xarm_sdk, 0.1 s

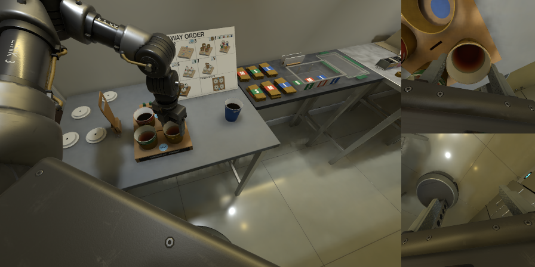R 339 -505 1060, 0 0 -100, 0 -100 0, 110. L 443 281 893, 0 0 -100, -13 -99 0, 75. Base. Head 23 53. Camera 119 29 1378, 56 24 -80, 39 -92 0
right.set_servo_cartesian([338.6, -505.5, 1060.1, -180.0, 0.0, 0.0])
right.set_gripper_position(850)
left.set_servo_cartesian([443.0, 281.3, 892.5, -180.0, 0.1, -7.4])
left.set_gripper_position(583)
base.move(0.0, 0.0, 0.0)
head.move(22.9, 52.7)

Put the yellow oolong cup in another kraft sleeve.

right.set_servo_cartesian([338.6, -505.7, 1059.9, -180.0, 0.0, 0.0])
left.set_servo_cartesian([442.7, 282.2, 892.5, -180.0, 0.1, -7.4])
left.set_gripper_position(761)
